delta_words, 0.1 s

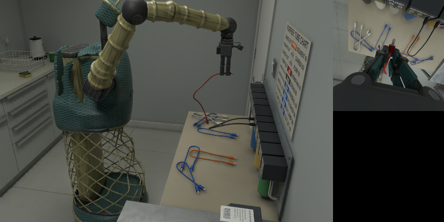R 309 460 1517, 2 100 -1, -20 -1 -98, 13. Base. Camera 1688, 0 41 91, 100 0 0

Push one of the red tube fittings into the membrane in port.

R down 32 near 15 tipaway 0 close 13 B500500500
